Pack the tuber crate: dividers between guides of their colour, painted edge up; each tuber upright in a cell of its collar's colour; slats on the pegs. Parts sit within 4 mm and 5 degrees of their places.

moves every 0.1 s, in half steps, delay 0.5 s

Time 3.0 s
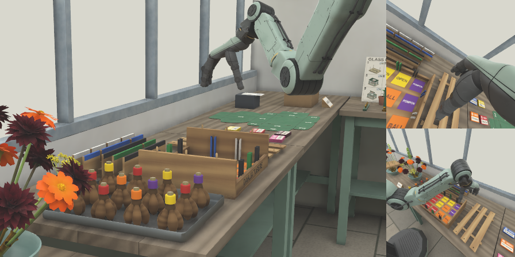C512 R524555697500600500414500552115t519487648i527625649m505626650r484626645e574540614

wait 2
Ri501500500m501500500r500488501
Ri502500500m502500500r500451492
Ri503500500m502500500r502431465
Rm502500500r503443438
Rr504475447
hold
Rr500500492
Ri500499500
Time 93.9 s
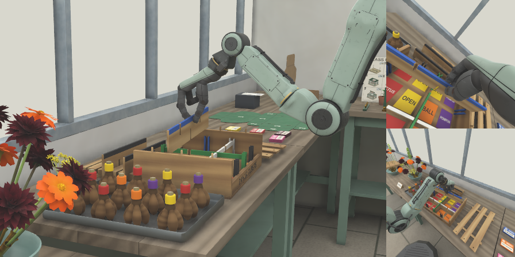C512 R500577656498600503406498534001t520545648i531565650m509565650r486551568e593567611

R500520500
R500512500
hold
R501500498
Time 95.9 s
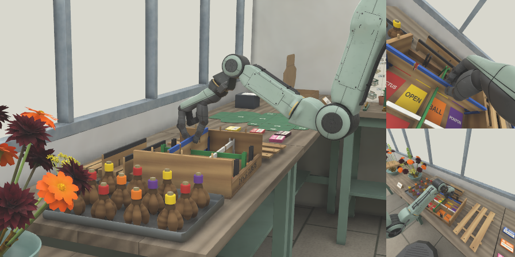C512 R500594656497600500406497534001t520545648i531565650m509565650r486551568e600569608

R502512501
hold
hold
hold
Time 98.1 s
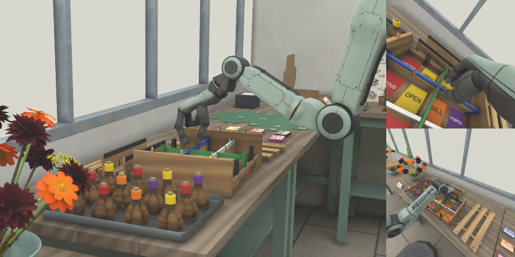C512 R498589656497600500406497534018t519537649i531574650m509574650r487549577e595567610

R394498501500504500500
R402500503502504501500
R411502503502504501500
R434502502
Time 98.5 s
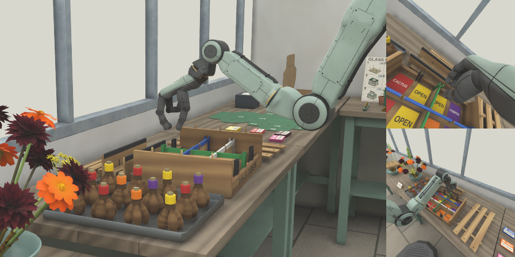C512 R479582657499600500407499536018t519537649i531574650m509574650r487548579e577560616

R457500500
R479500501
hold
hold
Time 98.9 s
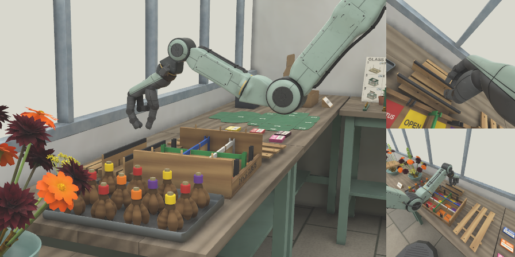C512 R457582658501600500408501539018t519537649i531574650m509574650r487548579e560549620

hold
R500522500
R501544498
R501560498500502500500
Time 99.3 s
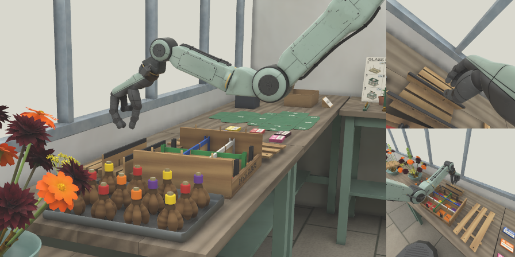C512 R448582658500600500408500540018t519537649i531574650m509574650r487548579e556545621

R498562499
R498554499
R500538500
R501526498
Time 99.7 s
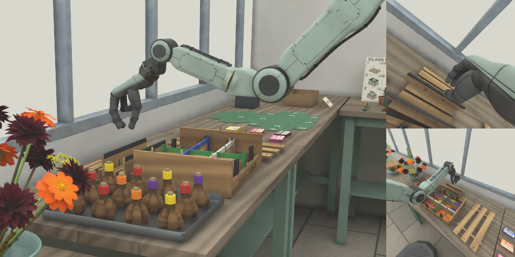C512 R448585658500600500408500540018t519537649i531574650m509574650r487548579e557546620

R503520499
R500510500
hold
hold
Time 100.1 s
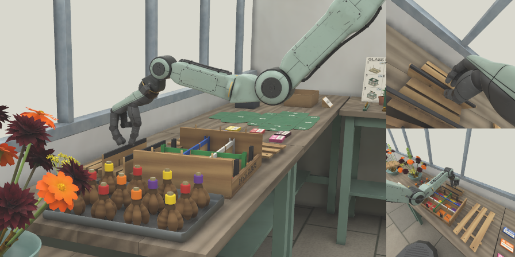C512 R448598658500600500409500540018t519537649i531574650m509574650r487548579e558547620

hold
Rt500503500i500496500m500496500
R500502500t500505500i500495500m500494500
Ri500495500m500494500
